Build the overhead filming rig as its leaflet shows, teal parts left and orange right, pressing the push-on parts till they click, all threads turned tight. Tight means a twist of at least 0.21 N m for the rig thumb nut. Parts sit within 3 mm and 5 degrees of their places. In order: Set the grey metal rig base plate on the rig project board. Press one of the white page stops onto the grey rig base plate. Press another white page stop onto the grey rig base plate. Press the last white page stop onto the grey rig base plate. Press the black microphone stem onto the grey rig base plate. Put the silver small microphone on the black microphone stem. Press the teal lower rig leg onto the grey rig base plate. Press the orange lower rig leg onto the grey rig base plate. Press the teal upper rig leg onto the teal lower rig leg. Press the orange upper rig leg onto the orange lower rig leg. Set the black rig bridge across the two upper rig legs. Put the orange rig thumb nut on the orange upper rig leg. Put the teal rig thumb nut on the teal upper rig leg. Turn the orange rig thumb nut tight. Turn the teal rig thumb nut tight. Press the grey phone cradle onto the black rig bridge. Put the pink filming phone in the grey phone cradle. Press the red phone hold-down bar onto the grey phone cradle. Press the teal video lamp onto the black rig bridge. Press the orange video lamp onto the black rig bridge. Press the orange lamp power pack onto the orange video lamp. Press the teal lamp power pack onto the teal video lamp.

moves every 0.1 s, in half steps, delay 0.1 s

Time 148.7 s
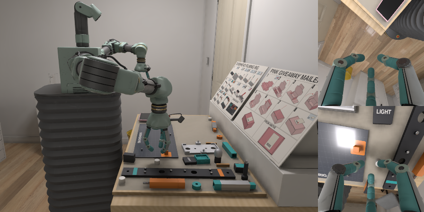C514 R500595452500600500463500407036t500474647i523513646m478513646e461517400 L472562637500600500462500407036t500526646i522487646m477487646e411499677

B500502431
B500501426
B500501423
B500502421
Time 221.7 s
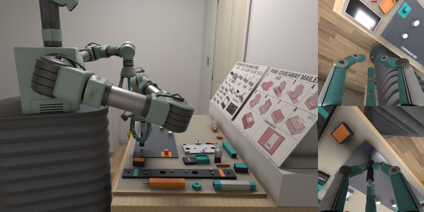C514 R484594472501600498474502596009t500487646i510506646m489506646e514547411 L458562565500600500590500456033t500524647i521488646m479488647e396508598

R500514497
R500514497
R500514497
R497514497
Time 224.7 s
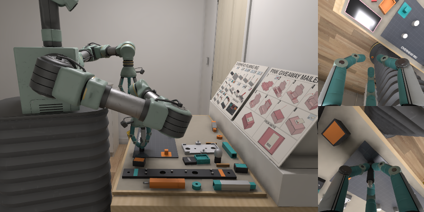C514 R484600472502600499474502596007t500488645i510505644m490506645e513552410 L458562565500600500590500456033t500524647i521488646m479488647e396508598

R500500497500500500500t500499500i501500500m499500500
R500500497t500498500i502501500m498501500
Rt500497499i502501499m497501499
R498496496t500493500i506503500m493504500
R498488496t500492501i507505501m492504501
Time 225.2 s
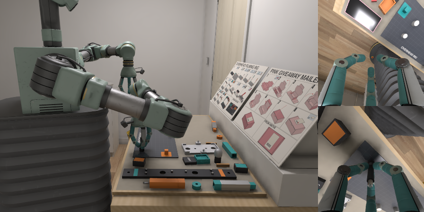C514 R484600472502600499474502596013t500485645i513507645m488507646e513551410 L458562565500600500590500456033t500524647i521488646m479488647e396508598

R497474497t500495501i507505501m494504501
R499452499t500498501i504503501
R499432499t500499501
R508418497500498500500i500500501
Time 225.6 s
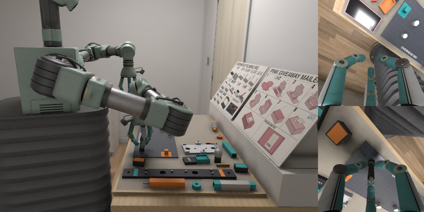C514 R484597472502600499474502596029t500478646i520511646m481511646e513549411 L458562565500600500590500456033t500524647i521488646m479488647e396508598

R518414492500492500500
R546420485500482500500
R576432477500470500500
R605446469499458501500
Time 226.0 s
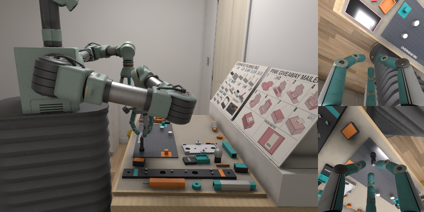C514 R487584472502600499470502595030t500477647i520512647m480512646e516539411 L458562565500600500590500456033t500524647i521488646m479488647e396508598

R625458465500450503500
R636470462501446501500
R641480462501446501500
R643488460500444500500
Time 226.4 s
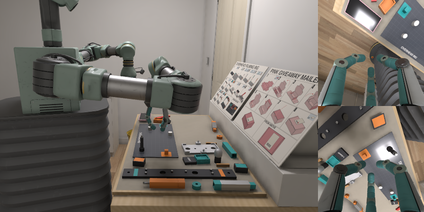C514 R506577467501600499447501585030t500477647i520511647m480512646e518528399 L458562565500600500590500456033t500524647i521488646m479488647e396508598

R644494459500444500500
R644502459501444499500
R644510459501444499500
R643520460501444499500
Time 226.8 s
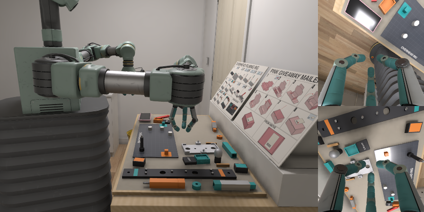C514 R530576461500600499423501564030t500477647i520511647m480512646e518522392 L458562565500600500590500456033t500524647i521488646m479488647e396508598

R637530460501444499500
R620538464501450499500
R599542469501458499500
R566538479500472500500
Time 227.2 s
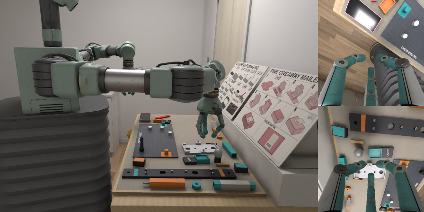C514 R552580455500600500407500538030t500477647i520511647m480512646e518520393 L458562565500600500590500456033t500524647i521488646m479488647e396508598

R536530487500482500500
R514518494
R504508496
hold
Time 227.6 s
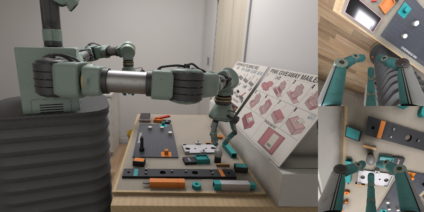C514 R561586452499600500403499526030t500477647i520511647m480512646e518522396 L458562565500600500590500456033t500524647i521488646m479488647e396508598

hold
hold
R499504499t500494500i505503500m495503500
R499512499
R499526499500500497500
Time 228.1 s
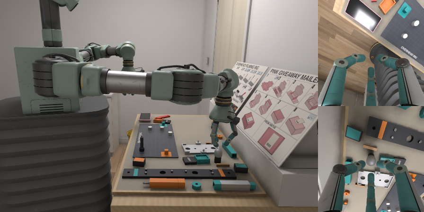C514 R562587452500600500403500525034t500474647i522513647m478513646e518523396 L458562565500600500590500456033t500524647i521488646m479488647e396508598

R497538500
R496548499
R496552499
R497552497
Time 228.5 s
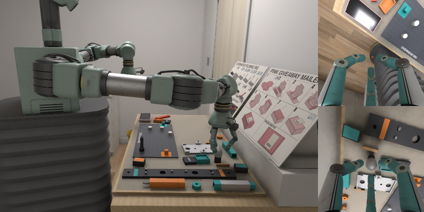C514 R562593452501600500403501525041t500471647i525514647m475514646e518526396 L458562565500600500590500456033t500524647i521488646m479488647e396508598

R499550499
R497540497
R497530497
hold
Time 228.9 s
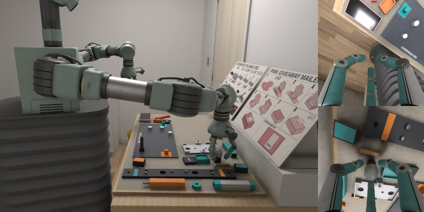C514 R562602453501600500403501525041t500471647i525514647m475514646e517531397 L458562565500600500590500456033t500524647i521488646m479488647e396508598

hold
hold
hold
Rt500504500i496498500m503498500
Rt500505500i495497500m504498500
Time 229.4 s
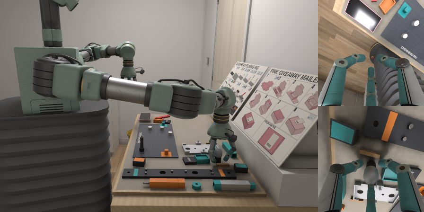C514 R562603453501600500403501525041t500471647i525514647m475514646e517533397 L458562565500600500590500456033t500524647i521488646m479488647e396508598

Rt500505500m504498500
Rt500505500i495497500m504498500
Rt500505500i495497500m504498500
Rt500505500i495497500m504497500
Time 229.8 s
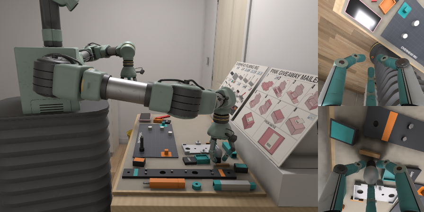C514 R561603453501600500403501525029t500478647i519511647m480512646e517533397 L458562565500600500590500456033t500524647i521488646m479488647e396508598

Rt500505500i495497500m504497500
Rt500501500i499499499m504497500
Rt500503499i496497498m503498499
Rt500508496i489494494m509495495
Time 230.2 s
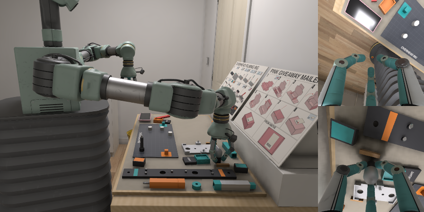C514 R561603453501600500403501525023t500481647i517510647m483510647e517533397 L458562565500600500590500456033t500524647i521488646m479488647e396508598

Rt500513494i484491491m514492492
Rt500510495i487493493m511494494
Rt500509496i488493494
hold
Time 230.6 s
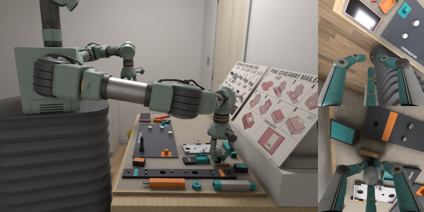C514 R562603452501600500403501525021t500482646i515509646m484510646e517533397 L458562565500600500590500456033t500524647i521488646m479488647e396508598

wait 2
R500490497
R497480497
R483466501500504500500
R465456506500510500500
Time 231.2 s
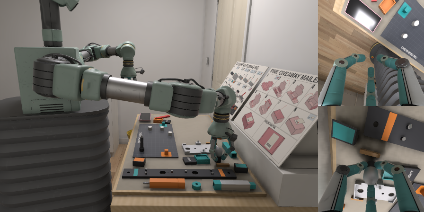C514 R561602453501600500403501525021t500482646i515509646m484510646e517532397 L458562565500600500590500456033t500524647i521488646m479488647e396508598

R434450513500518500500e499490477
R405450521500526500500e498494473
R381454526500534500500e498498476
R367456529500538500500e498498482
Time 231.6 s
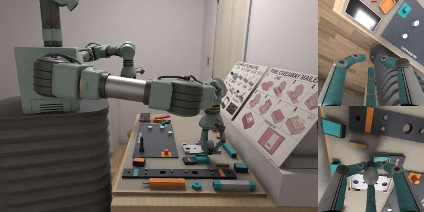C514 R551594455501600500406501535021t500482646i515509646m484510646e517530393 L458562565500600500590500456033t500524647i521488646m479488647e396508598

R363458531501540501500t500510495i487492493m512493493e500498494
R360460531501540501500t500511494i485491492m514492492e500504506
R360460531501540501500t500513494i484490491m515491492
R360460531500542500500
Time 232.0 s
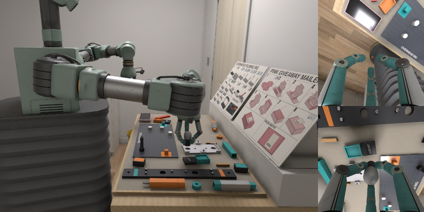C514 R528588461502600500417501555020t500482646i515509646m484510646e517529391 L458562565500600500590500456033t500524647i521488646m479488647e396508598

R360458531500542500500
R360458531501542501500
R360460531501540501500
R364464530501540501500
